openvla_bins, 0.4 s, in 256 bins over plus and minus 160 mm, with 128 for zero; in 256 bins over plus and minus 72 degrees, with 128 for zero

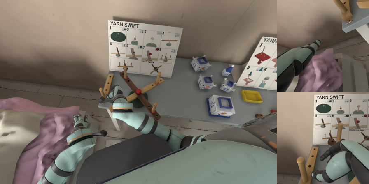R -148 2 636, -68 9 73, 39 -80 46, 17, tips 13 19 105, 13 60 105, 5 37 62. L -260 187 595, -15 56 81, 57 72 -39, 25, tips 47 -87 63, 23 -121 81, 4 -129 85. Base. Camera 671, 4 -49 -87

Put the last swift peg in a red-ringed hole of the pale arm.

112 130 143 128 128 129 53 128 128 128 128 128 128 128 128 128 128 128 128 128 128 128 77 128 128 128 128 128 128 128 128 128 128 128 128
